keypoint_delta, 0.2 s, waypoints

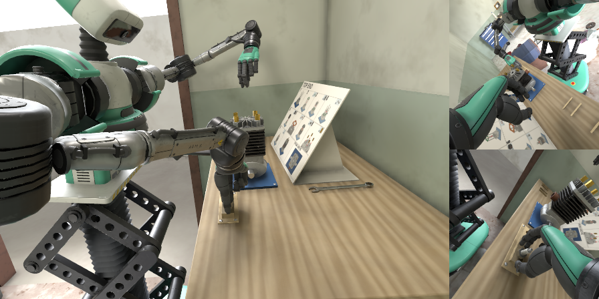R -21 313 557, 0 100 0, 1 0 100, 36, tips 15 21 124, 24 72 126, 7 72 125, -10 40 66, -21 39 59. L 77 65 1024, 0 100 0, 34 0 94, 20, tips 15 -30 124, 24 -65 126, 7 -64 125, -10 -40 66, -21 -39 59. Base. Camera 347, -3 30 95, 100 9 0

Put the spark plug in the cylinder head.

R500500500500500519500500481t500511500i500488500m500489500r500500500l500500500 L500500500t500500501i501500500m500500500r500500500l500500499
